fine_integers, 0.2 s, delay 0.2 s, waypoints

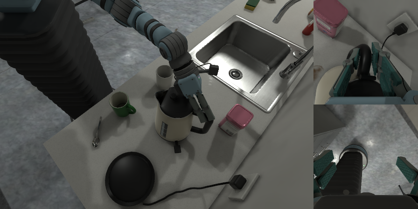R 553 -211 216, 0 0 -100, 0 -100 0, 120. L 464 721 192, 53 49 -69, 84 -23 48, 24. Camera 681 564 658, -47 0 -88, 0 100 0
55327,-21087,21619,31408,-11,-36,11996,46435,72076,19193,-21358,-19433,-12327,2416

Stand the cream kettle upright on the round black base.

55218,-21181,21654,31417,-15,-9,11999,42211,72903,19432,-18253,-21142,-11969,0
